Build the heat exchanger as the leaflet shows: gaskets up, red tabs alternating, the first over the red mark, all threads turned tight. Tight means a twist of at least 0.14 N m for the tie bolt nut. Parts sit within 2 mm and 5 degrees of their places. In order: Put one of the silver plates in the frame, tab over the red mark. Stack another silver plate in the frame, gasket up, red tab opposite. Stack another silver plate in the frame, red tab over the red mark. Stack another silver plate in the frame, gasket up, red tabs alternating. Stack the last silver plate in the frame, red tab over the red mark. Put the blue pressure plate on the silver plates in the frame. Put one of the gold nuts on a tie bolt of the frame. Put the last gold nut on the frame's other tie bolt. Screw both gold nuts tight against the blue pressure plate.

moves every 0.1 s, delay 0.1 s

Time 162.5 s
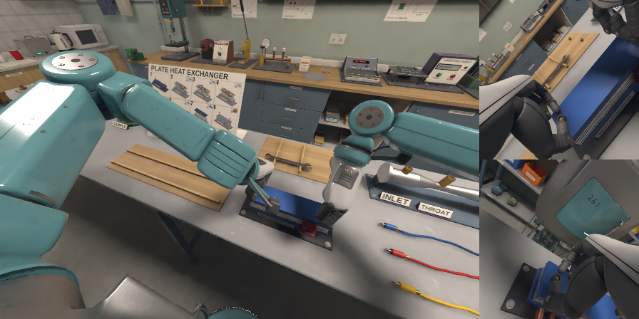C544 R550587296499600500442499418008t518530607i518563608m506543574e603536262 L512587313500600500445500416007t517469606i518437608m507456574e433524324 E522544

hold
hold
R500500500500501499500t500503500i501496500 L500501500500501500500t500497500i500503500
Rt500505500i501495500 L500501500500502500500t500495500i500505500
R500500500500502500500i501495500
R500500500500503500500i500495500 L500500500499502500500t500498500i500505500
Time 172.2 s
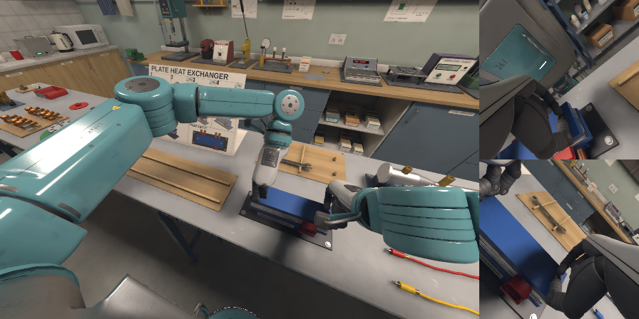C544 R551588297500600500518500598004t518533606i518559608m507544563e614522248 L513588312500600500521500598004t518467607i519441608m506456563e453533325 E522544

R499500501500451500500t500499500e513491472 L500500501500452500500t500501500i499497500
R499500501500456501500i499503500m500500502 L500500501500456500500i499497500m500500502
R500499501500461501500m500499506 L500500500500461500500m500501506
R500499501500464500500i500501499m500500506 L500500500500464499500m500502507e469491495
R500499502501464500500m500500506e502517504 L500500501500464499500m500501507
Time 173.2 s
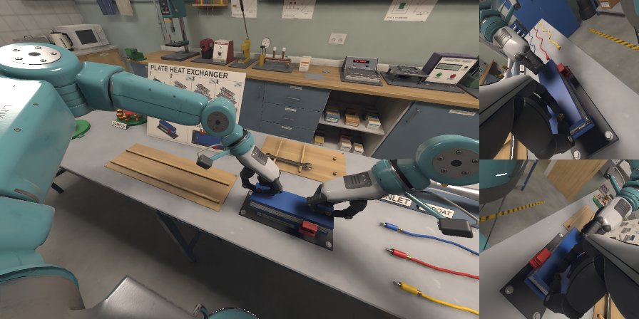C544 R550587297500600500402500521008t518530606i518564608m506544574e620531240 L512587312499600501403499525008t518470607i518436608m506457573e421519320 E522544

R499500499500467499500 L499501499499466500500e497501500
R499500500500463499500e490502514 L499501499500463501500e500519505
R499502500500459500500 L500502501500458500500e506531509
R500500501500453500500 L501499503501453499500e519525510
R499500499500448499500 L500499501501448499500
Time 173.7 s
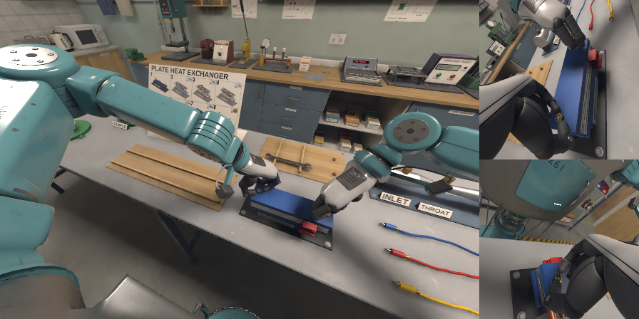C544 R550588297500600500410500457008t518530606i518563608m506543574e612535253 L512588312499600500408499461008t518470607i518436608m506456574e421523321 E522544

R499500499500457499500e472498526 L499499500501457500500
R500500500500478499500 L500499500501477500500
hold
hold
R500501500500500500500
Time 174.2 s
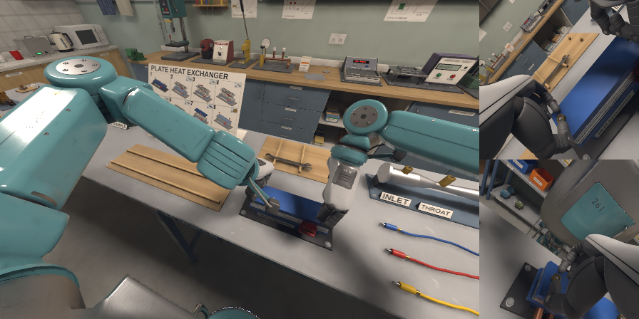C544 R550587296500600500447500415008t518530606i518563608m506543574e601535264 L512587313500600500444500417008t518470607i518436608m506456574e433526324 E522544

hold
R500500500
Rt500505500i500495500 Lt500495500i501506500
R500500500500501500500 L500500500500501500500
R500500500500502500500
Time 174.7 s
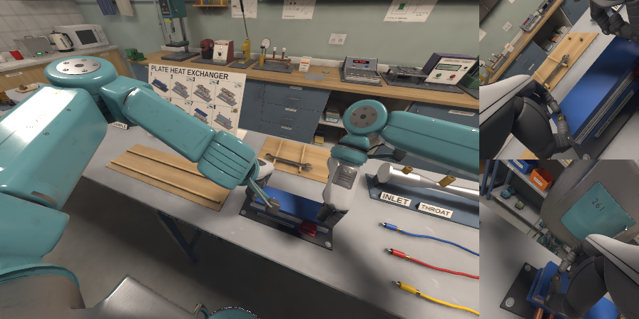C544 R550588296500600500447500415007t518531606i518562608m506543574e601535264 L512587313500600500444500417007t518469607i518437608m506456574e433526324 E522544

R501500500500502500500t500501500i501495500 L500500500499502500500i500506500
R500500500500504500500t500497500i501495500 L500500500499504500500t500501499i500502499
R500500500500508500500t500499499i500499499 L500501500500508500500t500498497i500505497m500500498
R501501500500517500500t500502498i500497497m500500499 L500501500500517500500t500495496i501506495m500500497
R501501501500529500500t501504498i501496497m500500497e518499483 L500501500500529500500m500500497
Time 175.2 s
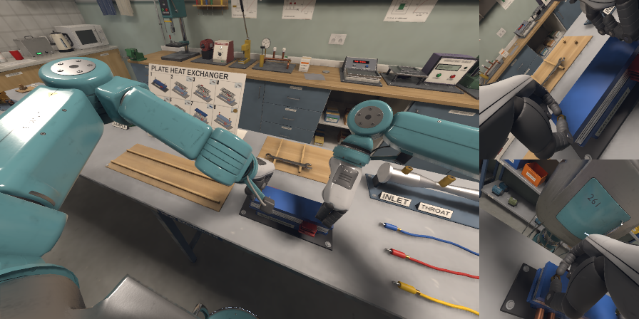C544 R550587296500600500439500421003t517533606i518558608m506544574e603535263 L512587313500600500436500423002t518467606i518442608m506456573e431526324 E522544

R501500501500538500500t501505498i501494497 L500500500500537500500i501507497m500500497
R501500501500542500500m500500497 L501501500500541500500t501494498m500500497e474495493
R501501501500543500500t500506498i501492496m500500497e525496470 L501501500499543500500t501494497i502508496m500500497
R501501501500542500500m500500497 L501500500499542500500m500500497
R501501501500540500500m500500497 L501500500500540499500m500500497
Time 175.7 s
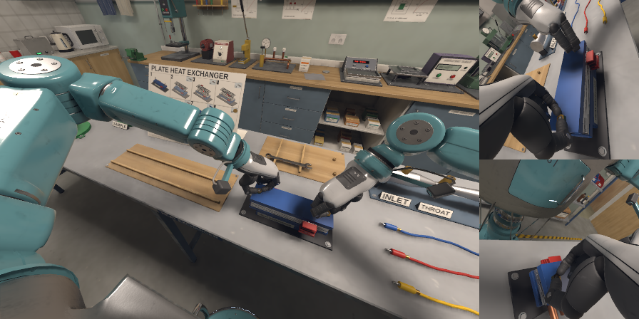C544 R550588297501600500402501478002t518534606i518558608m506544569e614534251 L512588313499600500402499482002t517466606i519442608m506456568e419525321 E522544

R501501500501539501500e516489473 L501500500500539499500e503516503
R501501500501540501500m500500497 L501500499500540499500m500500497e507532506
R502501500500542500500e508476478 L501500499500542499500e514535507
R502501500500541500500 L500500499500542500500
R501501499500538501500m500501497 L500500499500539500500m500499498
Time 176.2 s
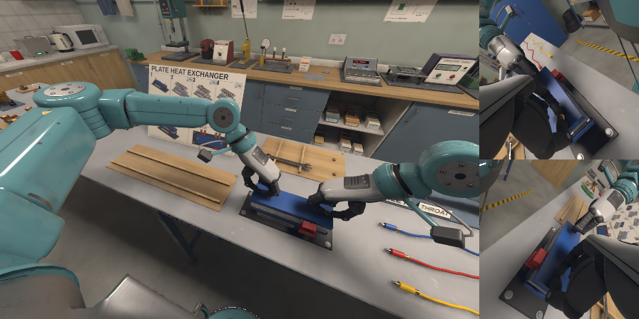C544 R551588297501600500413501550002t518534606i518558608m506544565e621527238 L513588313500600500414500552002t518466606i519443608m506456564e422535323 E522544

R501501499500536501500e502495494 L500500499500537500500e516506504
R501501499499538500500 L500501499500538500500
R501501499499540500500 L500500499501540500500
R501501499500543500500 L500500500501542500500
R501501499501548500500 L500501500500547500500e544497500
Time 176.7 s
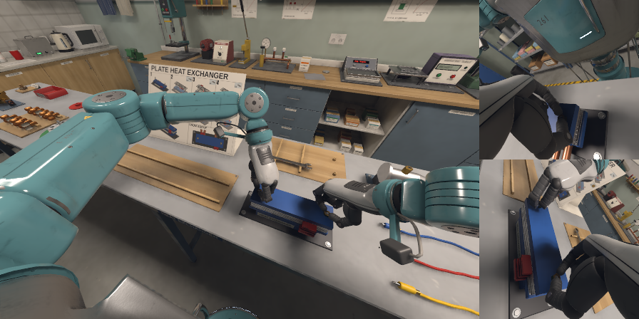C544 R551588297500600499465501594002t518534606i518558608m506545563e621522236 L513588312500600500469500595002t518466606i519443608m506455563e437540326 E522544

R501501499501552500500 L500501500500552500500
R501501499500554500500e468498545 L499500499500554499500e544491495
R500501499500551500500 L499500500500550499500e538481493
R500501499500533499500 L500500500501532500500
R500501500500513499500
